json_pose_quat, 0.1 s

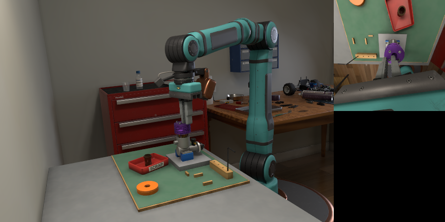R 494 246 157, 0 0 -100, 29 -96 0, 11. Camera 803 1072 372, -28 -94 -20, -95 30 -8
{"arm": {"position": [0.494, 0.246, 0.157], "rotation": [0.000, -0.989, -0.147, 0.001], "gripper": 0.011}}

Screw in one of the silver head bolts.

{"arm": {"rotation": [0.000, -1.000, 0.005, 0.001], "gripper": 0.000}}
